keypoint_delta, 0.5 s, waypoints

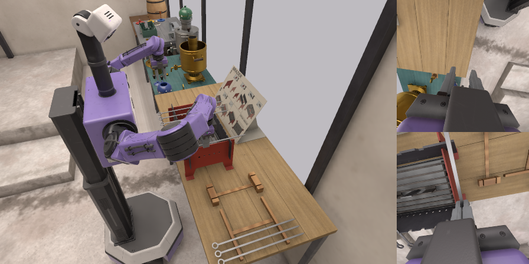R 10 767 766, 0 100 -1, 29 -1 -96, 6. L -251 759 1349, 0 100 0, -96 0 -28, 35. Base. Camera 991, -2 67 74, 100 3 0

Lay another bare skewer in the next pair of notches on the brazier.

R465497626502501497498501508 L500500500 B500500500
